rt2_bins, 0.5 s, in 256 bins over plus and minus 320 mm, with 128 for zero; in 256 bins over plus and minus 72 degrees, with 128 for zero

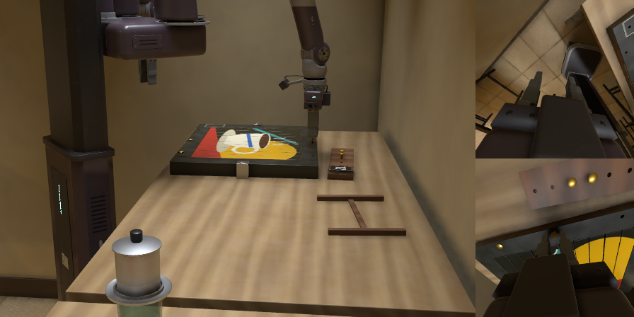R 475 -192 71, 0 0 -100, -70 -71 0, 22. L 230 362 174, 0 0 -100, 0 -100 0, 50. Base. Camera -650 -1472 456, 54 80 -26, 83 -56 0

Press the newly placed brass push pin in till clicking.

0 128 128 127 128 128 128 254 128 128 128 128 128 128 121 128 128 128
